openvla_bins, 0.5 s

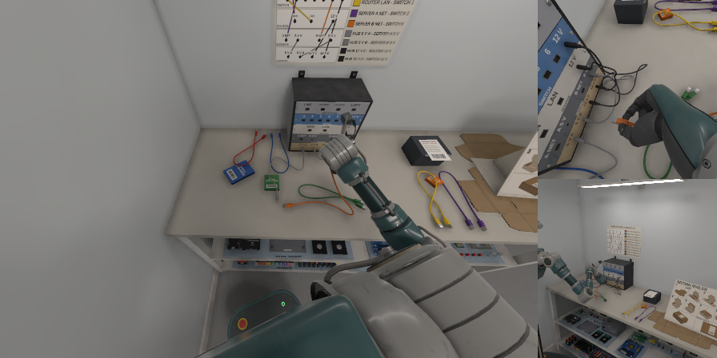R 216 -75 697, -30 -9 95, 92 23 31, 0, tips 16 38 123, 16 58 124, 7 45 62, -10 43 56, -22 42 51. Base. Camera 633, 0 -58 -82

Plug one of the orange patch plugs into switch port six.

143 108 111 120 80 177 0 128 128 128 128 128 128 128 128 128 128 128 128 128 128 128 128 128 128
